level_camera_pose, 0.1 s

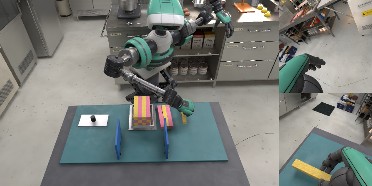R 197 867 822, -7 93 37, 100 8 0, 15, tips 14 32 124, 23 61 125, 6 62 125, -10 42 56, -22 42 51. L 508 683 1340, 0 100 0, -66 0 75, 96, tips 15 12 123, 21 -106 124, 4 -106 125, -13 -107 122, -28 -104 102. Base. Camera 933, -3 66 75, 100 5 0
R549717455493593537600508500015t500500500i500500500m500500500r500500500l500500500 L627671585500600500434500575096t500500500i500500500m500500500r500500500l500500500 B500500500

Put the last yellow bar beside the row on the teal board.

R550719455492593536600507504000t501510497i499495499m500495498l501499500
